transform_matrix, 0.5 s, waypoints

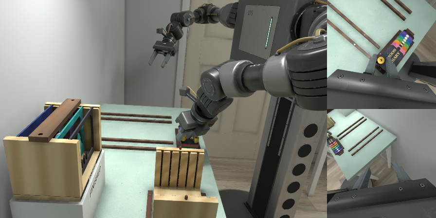R 414 -364 168, 50 50 -71, 71 -71 1, 63. L 417 164 53, 16 -54 -83, -95 -30 2, 27. Camera 662 876 441, -22 -90 -37, -98 21 6
right matrix: 0.494 0.709 0.503 0.414 0.504 -0.705 0.498 -0.364 0.708 0.007 -0.706 0.168; gripper: 0.063
left matrix: 0.256 -0.954 0.156 0.417 -0.785 -0.299 -0.542 0.164 0.564 0.016 -0.826 0.053; gripper: 0.027

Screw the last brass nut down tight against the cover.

right matrix: 0.495 0.709 0.502 0.415 0.503 -0.705 0.500 -0.366 0.709 0.005 -0.706 0.167
left matrix: 0.675 -0.738 0.003 0.419 -0.738 -0.675 -0.004 0.163 0.005 0.000 -1.000 0.054
